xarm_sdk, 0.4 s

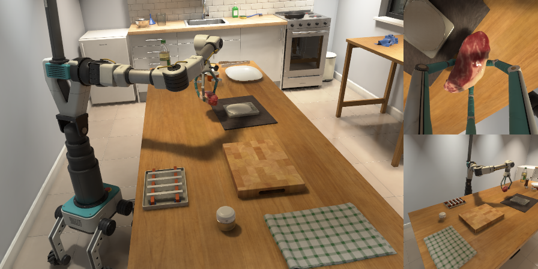R 417 -578 134, 1 -1 -100, -70 71 -1, 68, tips 0 -44 201, 33 21 201, -33 20 202. Base. Camera -1109 -1225 783, 81 36 -47, 39 -92 -4
arm.set_servo_cartesian([417.0, -577.9, 134.2, -179.2, -0.2, -135.6])
arm.set_gripper_position(332)
arm.move_thumb(0.0, -44.2, 200.6)
arm.move_index(33.2, 20.7, 201.5)
arm.move_middle(-32.6, 20.0, 201.6)
base.move(0.0, 0.0, 0.0)

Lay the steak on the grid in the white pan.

arm.set_servo_cartesian([347.0, -489.7, 135.1, -180.0, 0.2, -129.8])
arm.set_gripper_position(259)
arm.move_thumb(0.0, -36.4, 199.9)
arm.move_index(23.8, 13.9, 199.8)
arm.move_middle(-24.0, 13.7, 200.1)
base.move(-0.2, -0.1, 0.0)
